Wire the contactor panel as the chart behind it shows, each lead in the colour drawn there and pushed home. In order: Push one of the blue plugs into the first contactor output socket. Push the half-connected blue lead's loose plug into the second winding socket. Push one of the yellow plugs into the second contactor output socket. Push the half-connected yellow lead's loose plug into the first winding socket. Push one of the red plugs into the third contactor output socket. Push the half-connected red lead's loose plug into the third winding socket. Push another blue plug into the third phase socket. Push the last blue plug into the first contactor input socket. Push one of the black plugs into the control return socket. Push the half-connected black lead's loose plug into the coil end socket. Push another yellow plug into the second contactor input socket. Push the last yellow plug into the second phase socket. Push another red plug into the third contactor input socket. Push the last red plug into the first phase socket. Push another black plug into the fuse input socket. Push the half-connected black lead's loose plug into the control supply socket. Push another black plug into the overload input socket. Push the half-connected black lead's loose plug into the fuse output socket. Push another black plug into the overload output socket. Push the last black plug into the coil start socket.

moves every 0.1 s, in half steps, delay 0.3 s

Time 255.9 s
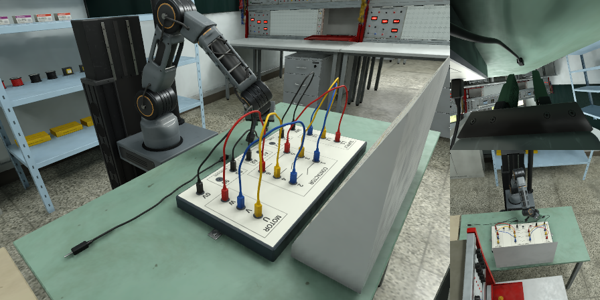C528 R530597486518566573403500524028e464508481

hold
hold
hold
hold
hold
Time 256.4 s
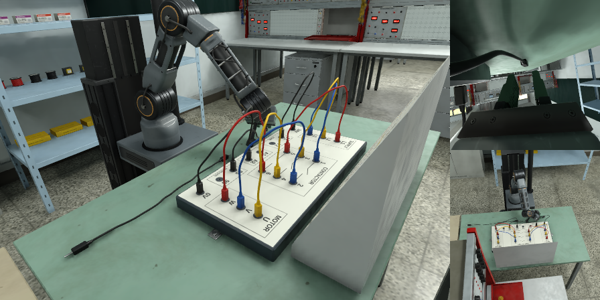C528 R532599487523562575404500529028e467510479

R503502512500498500500
R507506525500496500500
R510510539500494500500
R512514541502494500500
R509522527500496500500
R503526510500498500500
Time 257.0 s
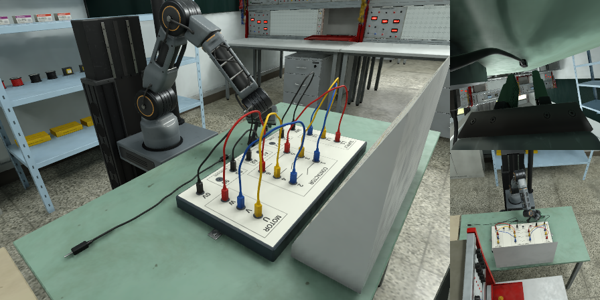C528 R533600490521562576404500527028e467510480

R500522502
R500516500
hold
hold
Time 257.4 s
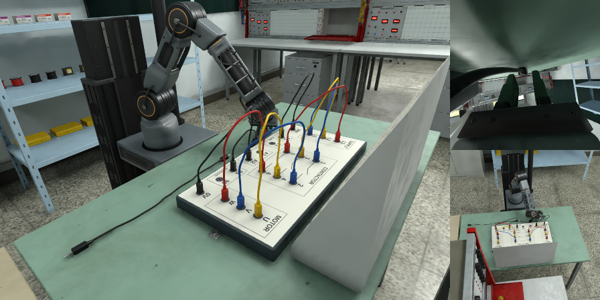C528 R535605495519561577403500524028e471512481

R500502498500500500472
hold
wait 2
R500502500
hold
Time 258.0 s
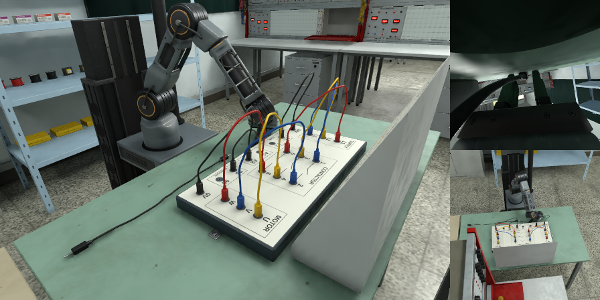C528 R535606495519561577403500524027e473513480

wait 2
R500494500
R498484500498500500500
R494472499494500501500
R487468495488500503500
